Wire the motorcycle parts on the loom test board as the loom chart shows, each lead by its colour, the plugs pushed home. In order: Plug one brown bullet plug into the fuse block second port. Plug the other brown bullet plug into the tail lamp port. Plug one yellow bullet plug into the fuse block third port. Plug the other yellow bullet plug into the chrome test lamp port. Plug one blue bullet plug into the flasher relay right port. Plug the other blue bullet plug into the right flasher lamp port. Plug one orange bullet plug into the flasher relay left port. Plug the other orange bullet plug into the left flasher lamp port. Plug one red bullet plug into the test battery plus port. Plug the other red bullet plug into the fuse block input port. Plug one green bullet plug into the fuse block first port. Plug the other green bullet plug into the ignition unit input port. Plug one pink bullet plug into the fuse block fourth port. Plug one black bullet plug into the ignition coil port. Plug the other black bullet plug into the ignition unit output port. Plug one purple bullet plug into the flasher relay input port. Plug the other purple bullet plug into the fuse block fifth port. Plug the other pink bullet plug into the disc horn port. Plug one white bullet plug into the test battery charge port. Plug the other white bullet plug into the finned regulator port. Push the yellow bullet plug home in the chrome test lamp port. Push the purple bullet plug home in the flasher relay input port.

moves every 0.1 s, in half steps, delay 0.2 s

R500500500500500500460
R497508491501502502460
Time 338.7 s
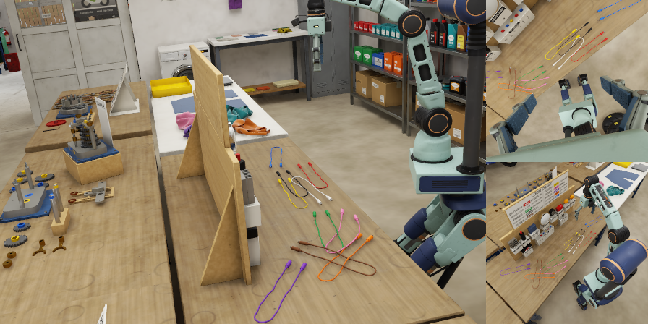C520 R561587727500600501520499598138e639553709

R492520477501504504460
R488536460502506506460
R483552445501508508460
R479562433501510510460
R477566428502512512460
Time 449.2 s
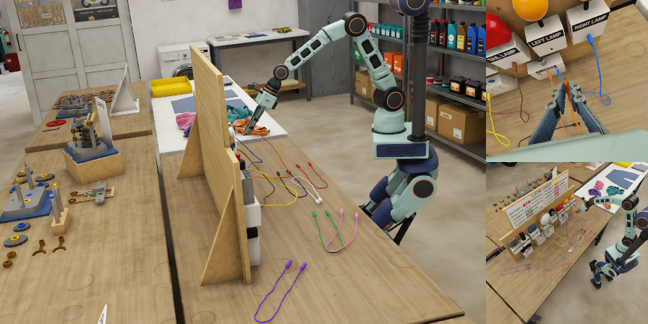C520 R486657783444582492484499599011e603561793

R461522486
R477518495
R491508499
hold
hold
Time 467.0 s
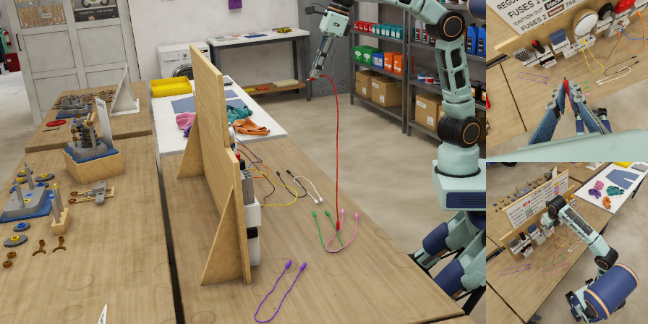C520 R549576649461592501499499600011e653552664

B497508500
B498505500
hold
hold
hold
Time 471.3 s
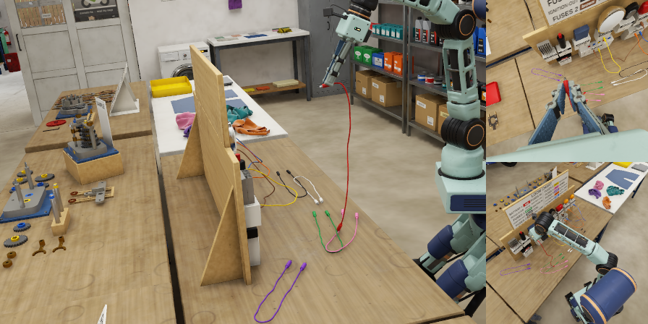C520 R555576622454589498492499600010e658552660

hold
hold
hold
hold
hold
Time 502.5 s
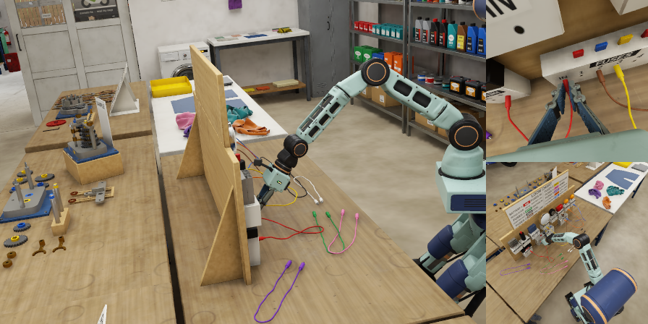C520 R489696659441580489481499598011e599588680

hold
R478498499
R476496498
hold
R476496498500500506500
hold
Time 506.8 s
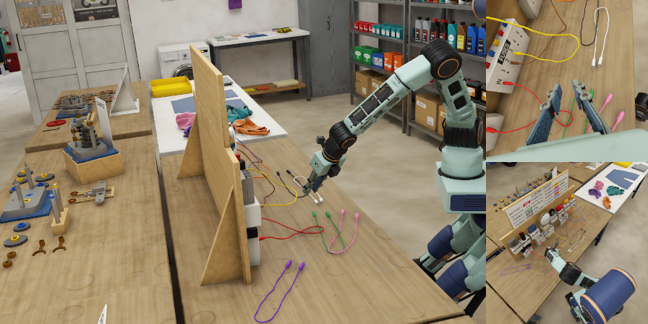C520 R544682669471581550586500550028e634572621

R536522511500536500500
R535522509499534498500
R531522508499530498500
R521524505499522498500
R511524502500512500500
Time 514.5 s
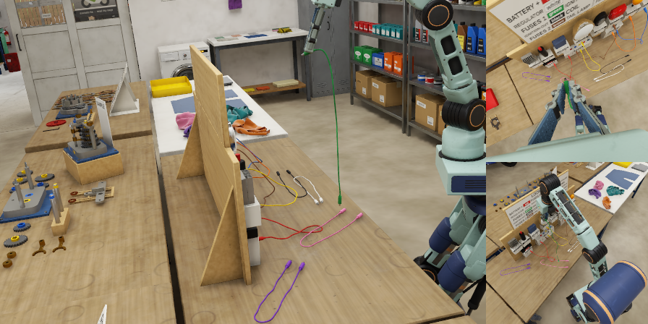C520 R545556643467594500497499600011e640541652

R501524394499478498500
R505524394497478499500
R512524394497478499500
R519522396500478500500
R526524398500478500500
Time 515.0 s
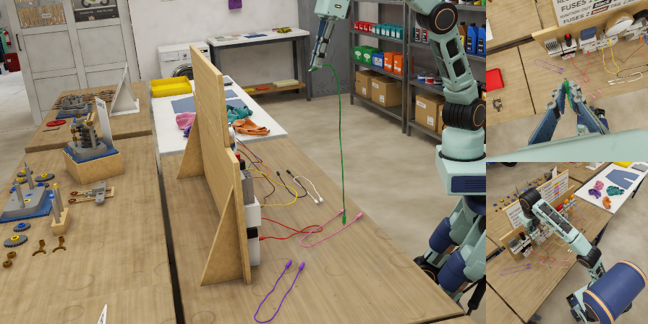C520 R546563613469595493477499597011e638543643

R530524398499478498500
R530526398499478498500
R528528399499478498500
R524536405497478499500
R516548414497480499500
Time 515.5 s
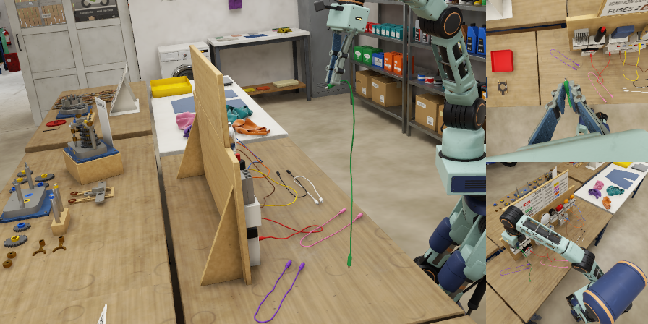C520 R554570585472595488457499590011e638547634

R503564442499486498500
R488576472
R469578513500504500500
R456578545500512500500e510488516
R456570567500514500500e509486520
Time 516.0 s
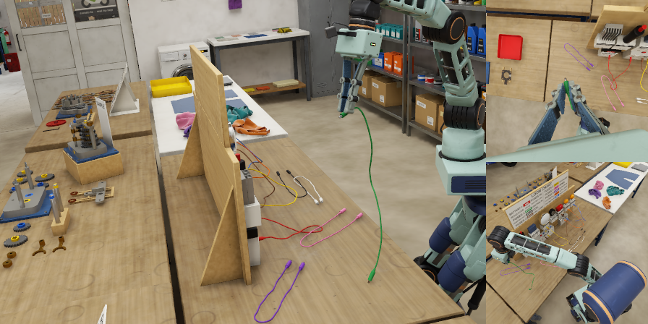C520 R555587569475596485446499584011e638548631

R461566577500514500500e507488527
R466560584500512500500e506488528
R469562587501512497500
R471560587501514497500
R473562586502514499500
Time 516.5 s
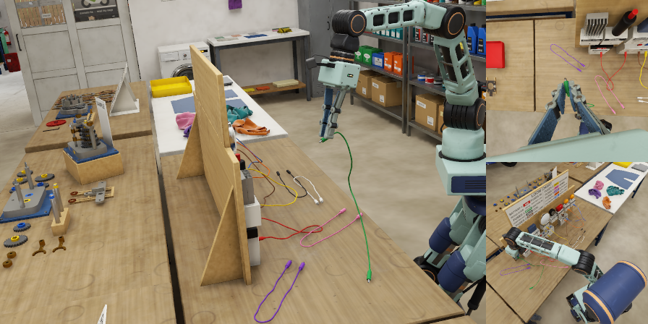C520 R544606588474596487456500590011e640544638

R475562585502512499500
R475562585502512499500
R477564585501512502500
R477566586501510504500
R479564586503506508500
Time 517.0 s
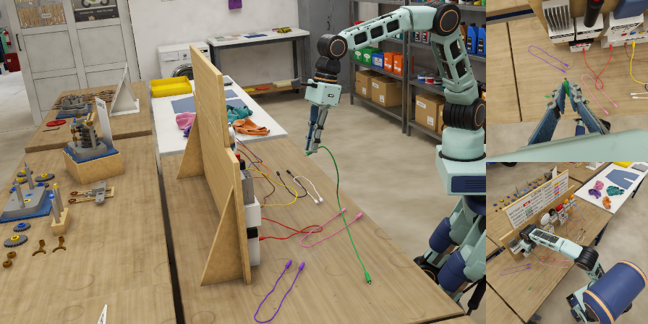C520 R536624612474596492468500595011e638544643

R481562579504504511500
R489538548
R499510515501500504500
hold
hold
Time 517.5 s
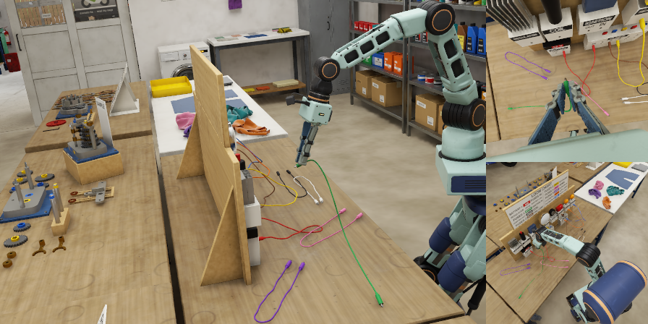C520 R532638630467594494472496596011e637543647

hold
hold
hold
hold
hold
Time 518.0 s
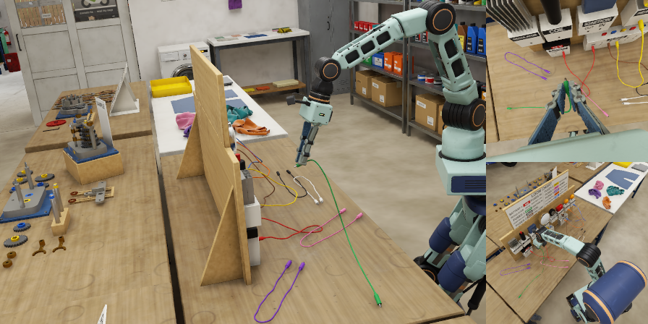C520 R532638630467594494472496596011e637543646

R491530535502502506500
R483558572502502512500
R482570587501502515500
R484570586503502514500
R482570581505502513500
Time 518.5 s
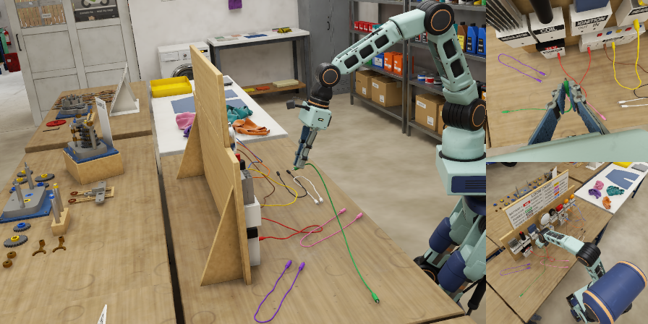C520 R529646640462592495473494596011e635543649

R477572578505502513500
R470574572503504516500
R464578566503504516500
R456580556505502513500
R446582545505502513500
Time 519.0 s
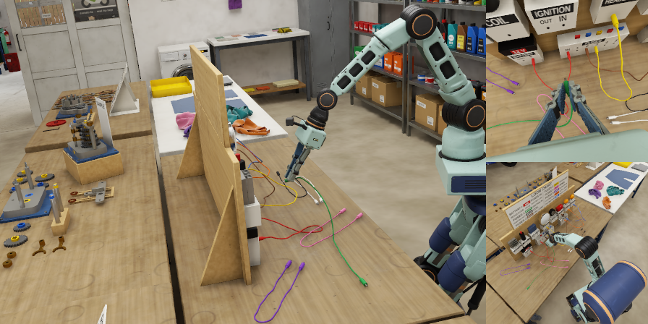C520 R522666661450587499477487596011e622549657

R436582529504502511500
R430576512501500510500
R432566499
R437556490501500504500
R451540488
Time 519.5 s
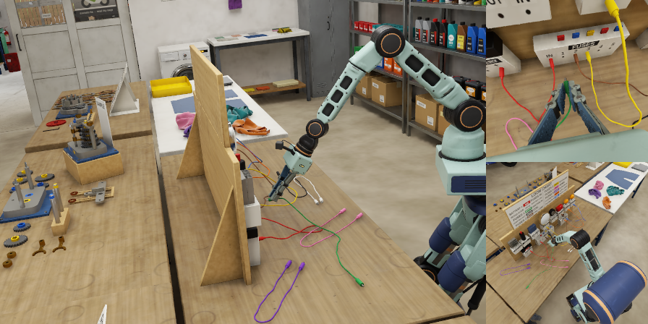C520 R506688669442582502479482596011e602566666

R467524490
R483510495
hold
hold
hold
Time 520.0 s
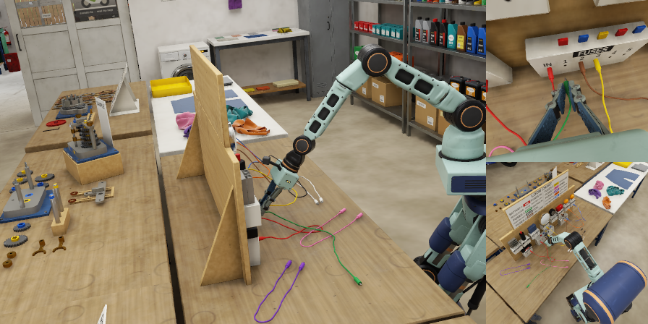C520 R497696667441581503479482596011e596574663

hold
R484498502
R468496505
R467498503
R477500500
R482498498
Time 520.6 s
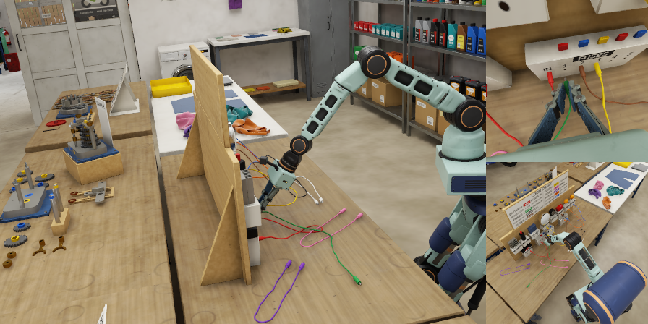C520 R492696668442581503479482596011e594576662

R484498497
R484500497
R482498496
R479496495
R476496493
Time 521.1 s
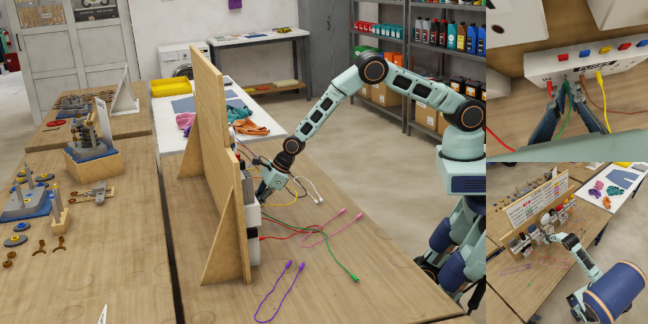C520 R488696668442581503479482596011e593579659

R479496495
hold
hold
R497498497
R504498499
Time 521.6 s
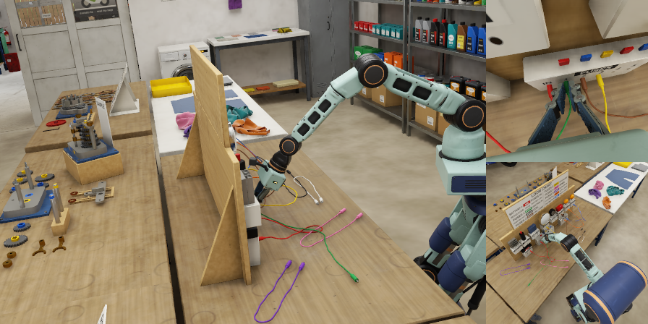C520 R486696667443582503479482596011e592581658

R506498498
hold
hold
R504498499500500500517
hold
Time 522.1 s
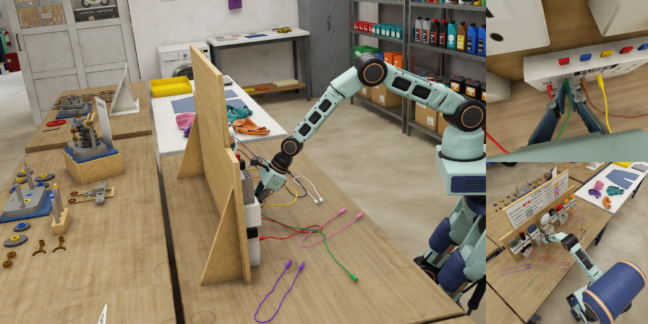C520 R486696667441581503480481596011e592580659

hold
hold
hold
hold
R509492501
R523480505
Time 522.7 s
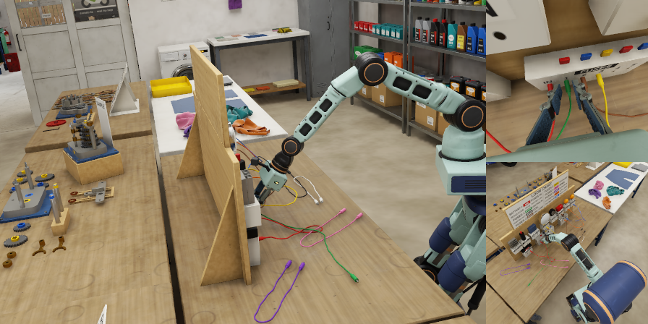C520 R487696667441581503480481596028e593580659

R541464509
R560448513
R571438509497494499500
R582436503497486499500
R582444492497478497500
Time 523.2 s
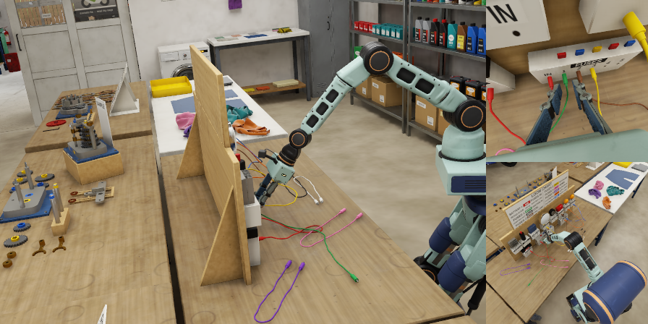C520 R497686669441581503479481596028e603565665

R580456474497470497500
R576466458497464497500
R569478444495462498500
R561490432494462496500
R554500424494462496500
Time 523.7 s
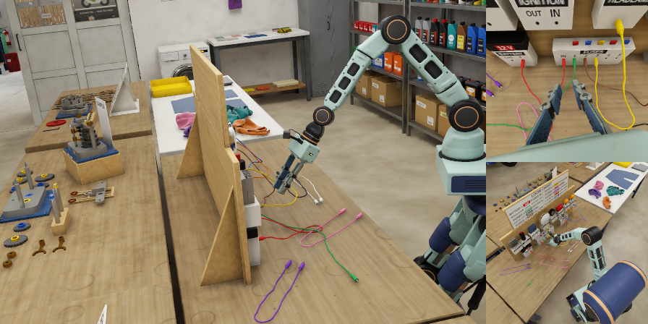C520 R519673663443581486456484588028e620552684

R547506416494462496500
R540512414497460497500
R535514413497462497500e482518515
R535516412494462496500e476522511
R533516412496462495500e471524508
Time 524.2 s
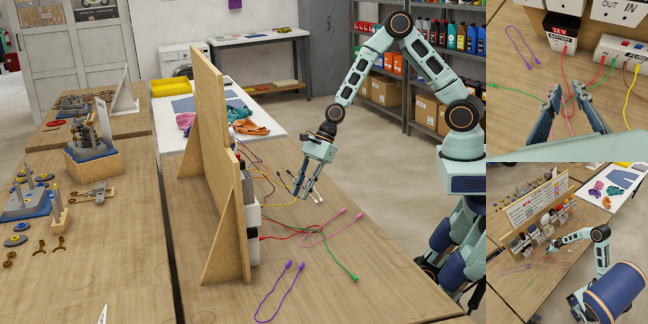C520 R533674641454582465427488567028e620554692

R533516412497462497500e467526503
R535516412497464497500e466526495
R533514414497464497500
R533514412499462496500
R533516412499464496500
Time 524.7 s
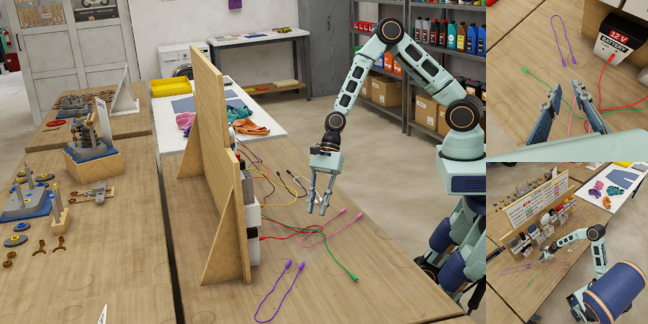C520 R543679617473582450408492538028e611561690

R534516410498464494500
R533516412499464496500
R532518410499462496500
R532520410499464496500
R530522417499466496500
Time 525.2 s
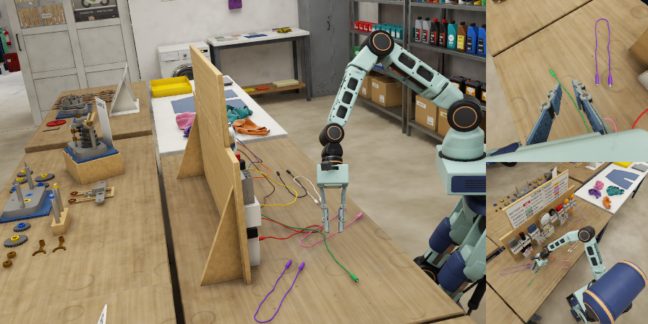C520 R552683593495582443400496504028e600571681

R528524429499472498500
R519526447499480498500
R509526471500490500500
R503520490500496500500
hold
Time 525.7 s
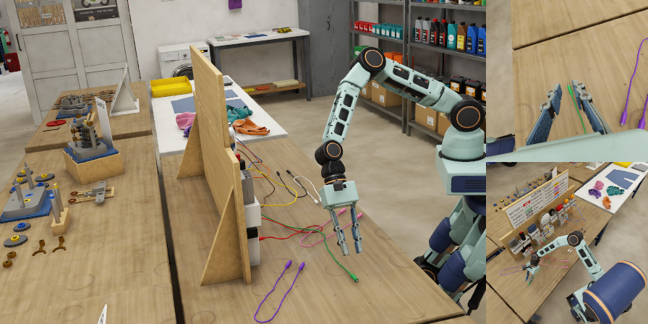C520 R559690574512582444403500478028e592581670

R500502500
hold
hold
R497518503500496500500
R496536506500492500500
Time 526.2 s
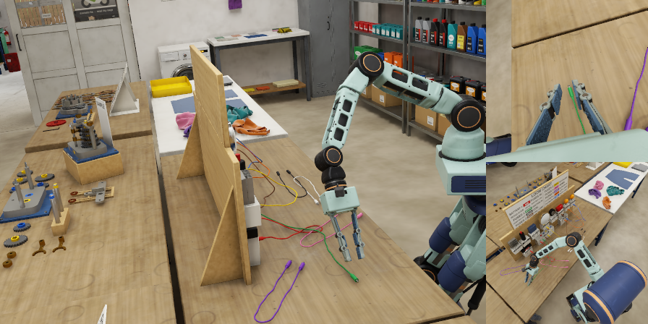C520 R559692573513582444403500477028e591582669

R498548505500492500500
R499548504500492500500
R499542503500494500500
R498534501
R500522500
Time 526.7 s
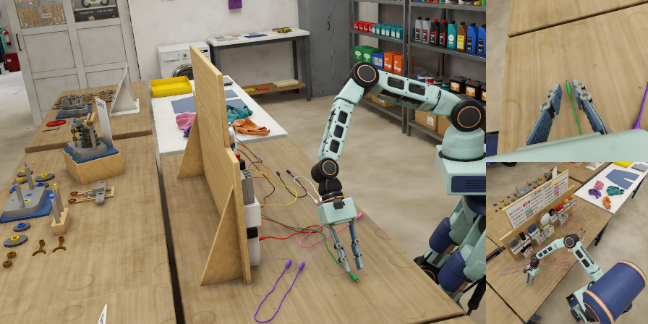C520 R558703575517582446405500470028e587592669

R501514502
hold
hold
hold
R500500500500500500472
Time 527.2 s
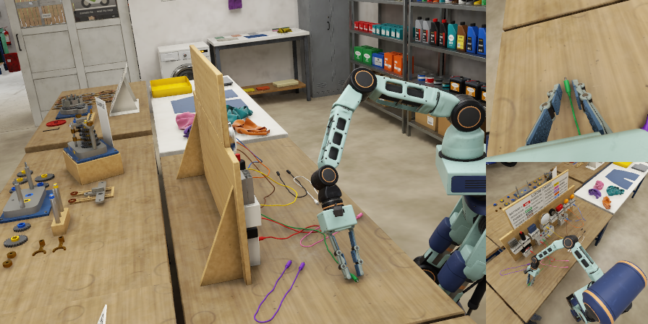C520 R558707575517582446405500470028e586594669

hold
hold
hold
hold
hold
hold
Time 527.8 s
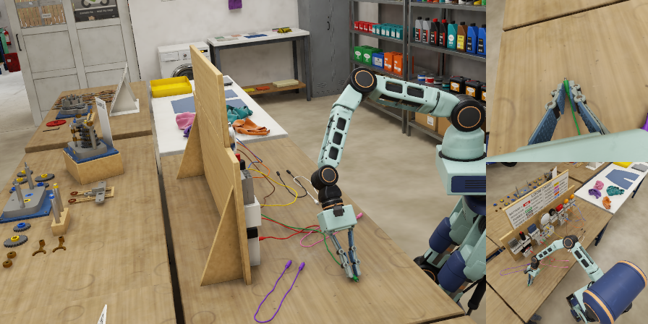C520 R558707575517582446405500470011e586594669

hold
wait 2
R500480500
R500458500500504500500
R498438507500514500500
R493428515500524500500
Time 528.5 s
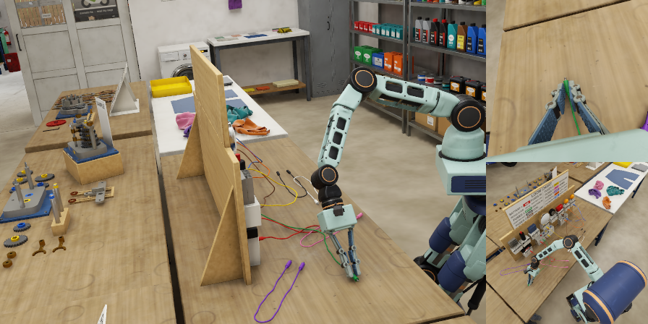C520 R558704575517582445405500470011e587591669

R486428532500530500500
R478436546500534500500
R471444557499536498500
R467452563499536498500
R466458565500534500500
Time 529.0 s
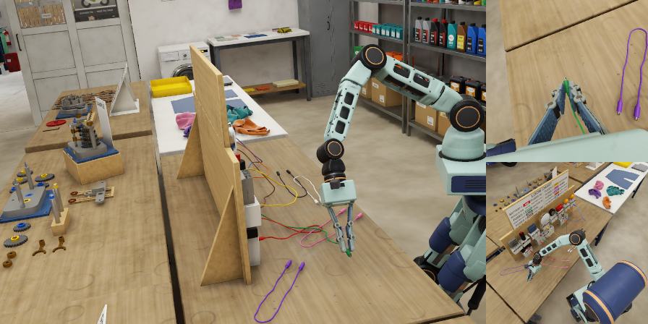C520 R554686583501582443400499497011e598572677

R464462566500534500500
R462468566500534500500
R461470569500536500500
R463470568502536499500
R461472569502534499500
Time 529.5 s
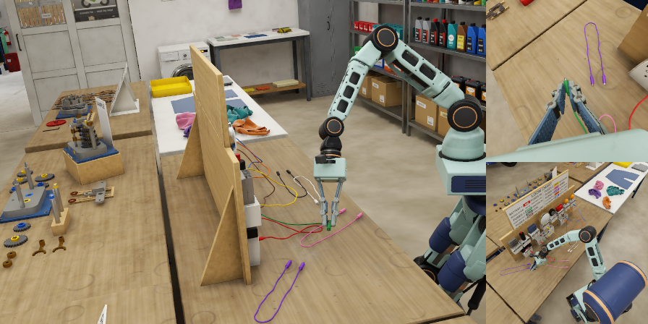C520 R544675601482582445405499530011e609561684

R461472569500534500500
R461472569500536500500
R463472568500536500500
R460472567500536500500
R458472568500536500500
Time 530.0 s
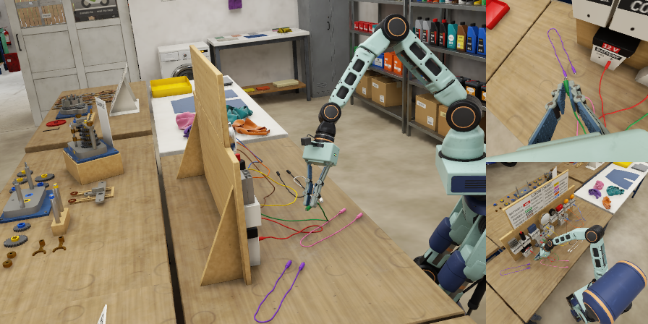C520 R534667620465582454420500560011e618553685

R460472567502536499500
R461472565503534501500
R457472566501536502500
R454476567500536500500
R452482563502534499500
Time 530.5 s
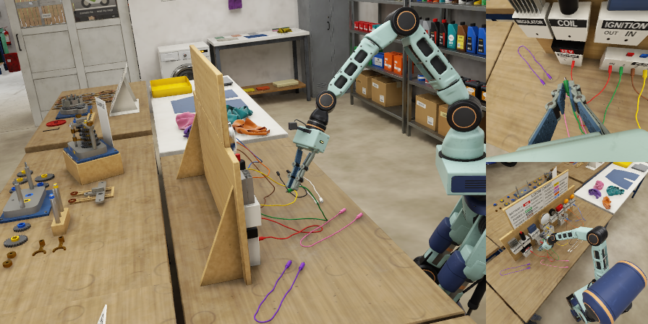C520 R522659639452582469445499583011e624549679

R445486562503536501500
R443494554501534502500
R442510535500526500500
R445526517502516499500
R460528506503508501500
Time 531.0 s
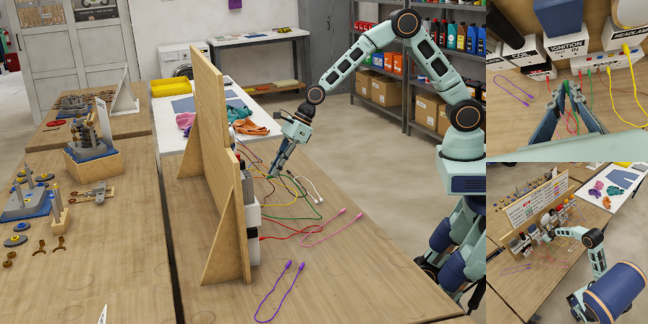C520 R507656655445582485474500597011e618551670

R476520498
R489510498
hold
hold
hold
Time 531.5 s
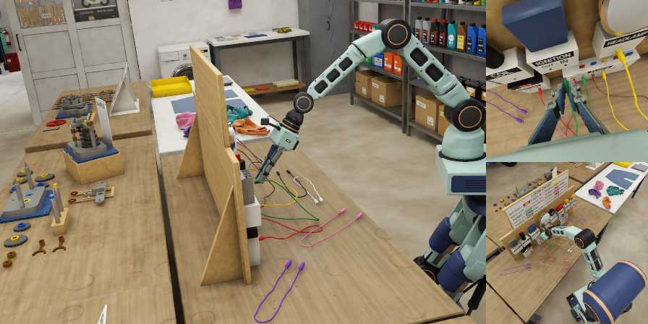C520 R499661656444582489479499598011e612556668

R484500503
R468500507
R468500505
R475498500
R482498498
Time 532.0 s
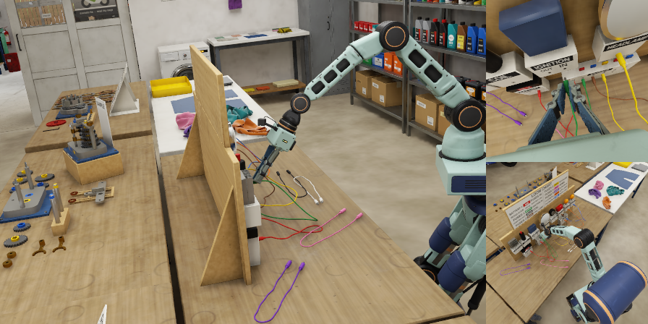C520 R495661657444582489479499598011e609558668

R482500498
R484500497
R482498496
R479496495
R477496495
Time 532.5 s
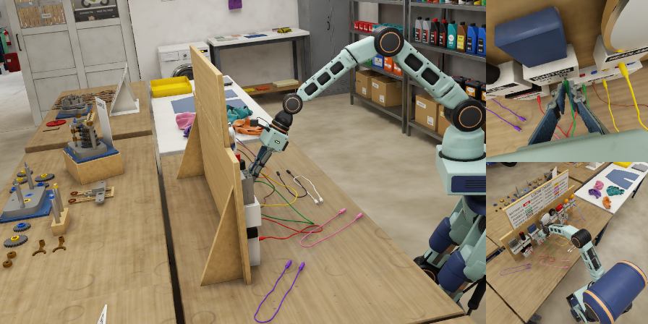C520 R491661656445583489479499598011e606561667

R479496495
R482498496
hold
hold
hold
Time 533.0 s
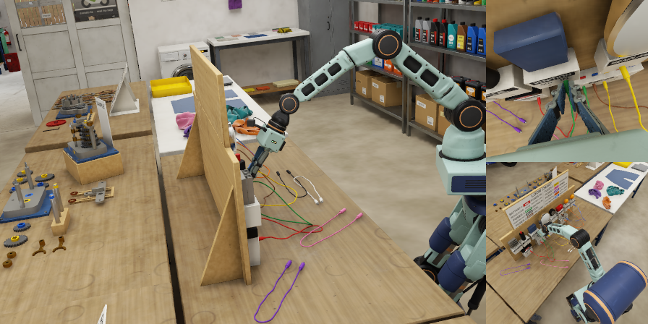C520 R489661656445583489479499598011e605563667

hold
R496498499
R504498501
R506498500
hold
R504498501
hold
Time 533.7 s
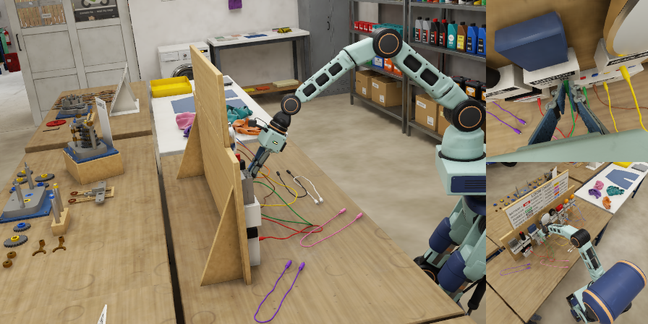C520 R489661656444582489479499598011e606561667

R504498501500500500517
hold
R504498501
hold
R503498501
R514488504
R529476505499502498500
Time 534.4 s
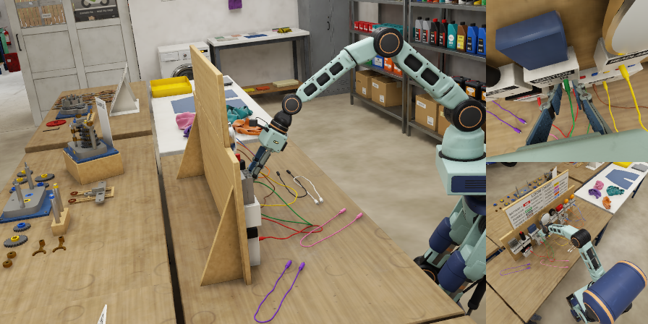C520 R490660656444582489479499598028e607561667

R544474506500514500500
R555482506500524500500
R556492502500530500500
R552500503499536498500
R547506502499538498500
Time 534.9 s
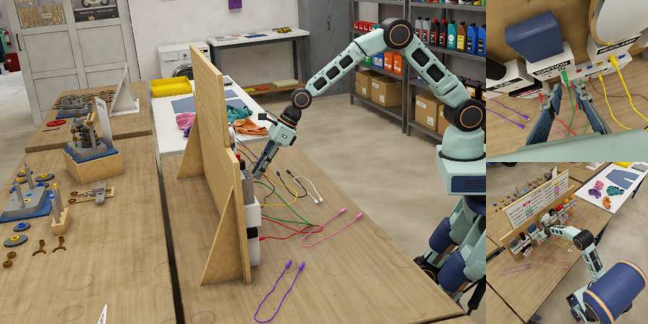C520 R501655658443582496491499600028e617552660

R547508502502538499500
R549512502502536499500
R547514500502536499500
R545514501502538499500e526518410
R545516501501538497500e526524410
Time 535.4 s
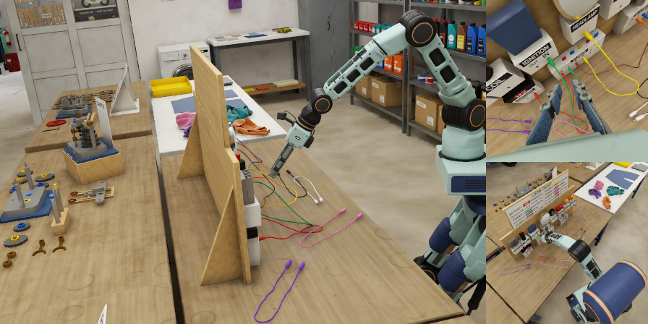C520 R514657658444582515525500597028e626551639

R545516501502536499500
R543518502502538499500
R545518501500538500500
R545518501500536500500
R543518502502536499500
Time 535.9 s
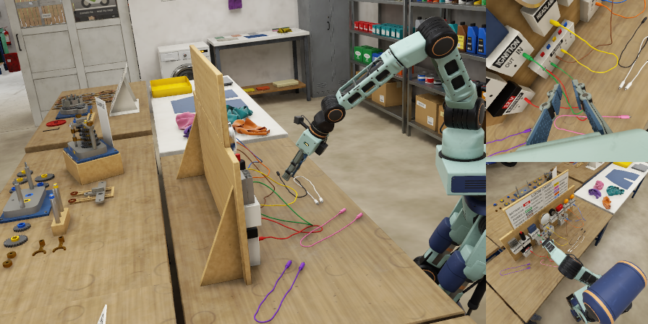C520 R527662659453582533558500582028e633558619

R540520501502536499500
R540520501500536500500
R541520502500536500500
R544520504501536497500
R541520502501536497500
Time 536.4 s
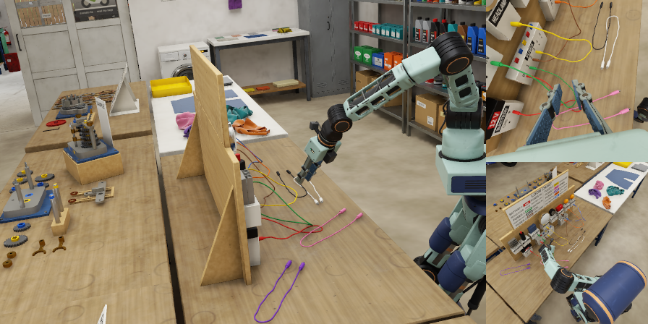C520 R539667659466582547582501557028e636567605

R541520502500536500500
R542520504500536500500
R542518504499536498500
R542520504499536498500
R542520504500536500500
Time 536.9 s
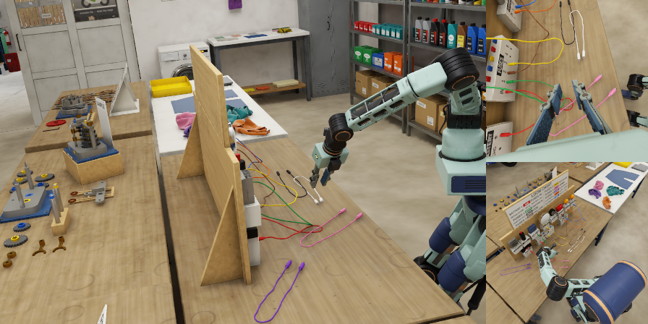C520 R550672660485582556597500526028e636576598

R542520504500536500500
R542520504499536498500
R542520504499536498500
R541520507499536498500
R541520507500536500500
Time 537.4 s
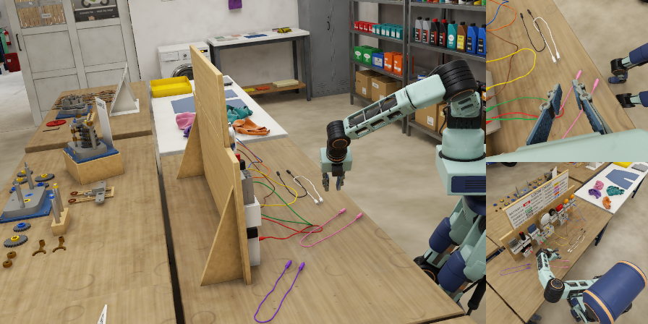C520 R562677662505582557600500492028e633583595

R540522505500536500500
R540522505500536500500
R539522508499536498500
R538524506499534498500
R535524504500532500500
